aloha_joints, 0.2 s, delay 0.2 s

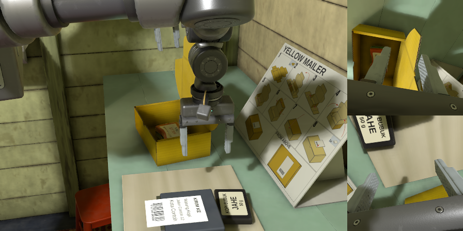R joints 99 31 -117 108 -66 -1 91, 495 -235 125, 2 0 -100, -96 27 -1, 88. L joints 113 22 -115 100 -69 13 76, 554 179 253, 10 0 -99, 99 -2 10, 44. Torso joints 758. Base. Camera 174 -901 571, 31 84 -44, 94 -35 -1
[1.974, 0.386, -2.005, 1.754, -1.208, 0.219, 1.321, 0.40, 1.721, 0.543, -2.045, 1.884, -1.152, -0.011, 1.587, 0.80, 0.758, 0.000, 0.000, 0.000]

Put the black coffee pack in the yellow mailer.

[1.985, 0.388, -2.001, 1.753, -1.214, 0.230, 1.319, 0.40, 1.744, 0.674, -2.110, 1.746, -1.126, 0.058, 1.402, 0.86, 0.753, 0.000, 0.000, 0.000]
